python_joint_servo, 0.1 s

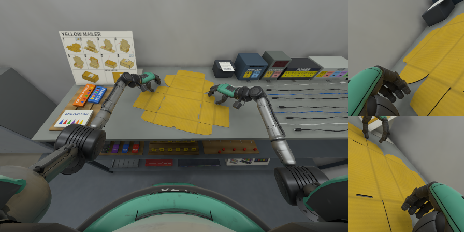R joints 22 26 -5 82 68 -55 -50, 585 -233 876, 28 24 -93, 71 61 37, 45, tips 13 17 125, 21 77 125, 4 77 125, -12 78 122, -28 79 109. L joints 46 10 -18 51 61 -43 -50, 694 116 875, 30 -24 -92, -72 58 -38, 42, tips 13 -19 124, 21 -77 125, 4 -76 125, -12 -77 122, -28 -79 109. Torso joints 313. Base. Head 0 50. Camera 102 0 1360, 59 0 -80, 0 -100 0
right.servo_j([0.379, 0.455, -0.087, 1.434, 1.188, -0.966, -0.872])
right.gripper.move(0.045)
right.move_thumb(0.013, 0.017, 0.125)
right.move_index(0.021, 0.077, 0.125)
right.move_middle(0.004, 0.077, 0.125)
right.move_ring(-0.012, 0.078, 0.122)
right.move_little(-0.028, 0.079, 0.109)
left.servo_j([0.800, 0.182, -0.313, 0.891, 1.063, -0.758, -0.875])
left.gripper.move(0.042)
left.move_thumb(0.013, -0.019, 0.124)
left.move_index(0.021, -0.077, 0.125)
left.move_middle(0.004, -0.076, 0.125)
left.move_ring(-0.012, -0.077, 0.122)
left.move_little(-0.028, -0.079, 0.109)
torso.move(0.313)
base.move(0.000, 0.000, 0.000)
head.move(-0.001, 0.874)

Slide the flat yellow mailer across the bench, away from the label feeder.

right.servo_j([0.262, 0.469, -0.067, 1.575, 1.168, -0.952, -0.814])
right.gripper.move(0.053)
right.move_thumb(0.018, 0.008, 0.125)
right.move_index(0.021, 0.076, 0.125)
left.servo_j([0.666, 0.241, -0.312, 1.109, 1.019, -0.784, -0.771])
left.gripper.move(0.048)
left.move_thumb(0.015, -0.014, 0.125)
left.move_ring(-0.012, -0.078, 0.122)
head.move(0.001, 0.873)
